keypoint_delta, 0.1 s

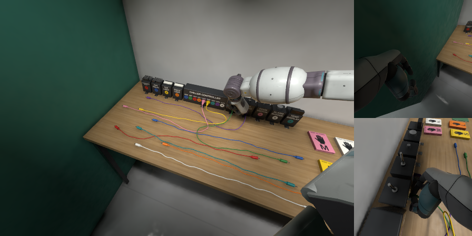R 351 618 646, -14 85 50, 82 38 -42, 0, tips 21 44 133, 27 73 136, 9 56 78. L -566 216 114, 21 98 -5, 61 -17 -78, 6, tips 24 -39 133, 26 -78 135, 9 -54 93. Base. Head -27 47. Camera 656, 0 73 68, 100 0 0

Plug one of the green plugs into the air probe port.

R501487491495498501503501497t500497499i500503499m500500500 L500500500502499496497501503t500500500i500501500m500500500 B500500500
